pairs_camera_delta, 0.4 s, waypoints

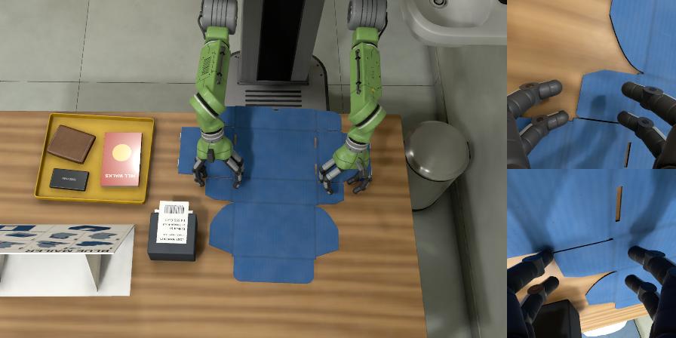R -92 27 1673, 9 75 66, 98 5 -18, 81, tips 17 -49 146, 18 48 147, -18 48 147, -18 -48 147. L 244 52 1688, -17 75 64, -96 2 -28, 60, tips 18 38 138, 18 -38 139, -18 -33 137, -18 38 139. Base. Camera 2399, 4 -40 -92

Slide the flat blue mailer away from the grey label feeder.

R: position x=+34 y=-48 z=+32 rotation rx=+0.7 ry=+1.4 rz=-0.3 grip=-1 thumb thumb_x=+3 thumb_y=+1 thumb_z=+1 index index_x=+0 index_y=+0 index_z=+0 middle middle_x=+0 middle_y=+0 middle_z=+0 ring ring_x=+0 ring_y=+0 ring_z=+0 | L: position x=+33 y=-62 z=+35 rotation rx=+0.7 ry=-0.1 rz=+0.1 grip=+1 thumb thumb_x=+0 thumb_y=+0 thumb_z=+0 index index_x=+0 index_y=+0 index_z=+0 middle middle_x=+0 middle_y=-11 middle_z=+2 ring ring_x=+0 ring_y=+0 ring_z=+0 | base forward=+0 left=+0 turn_left=+0.0
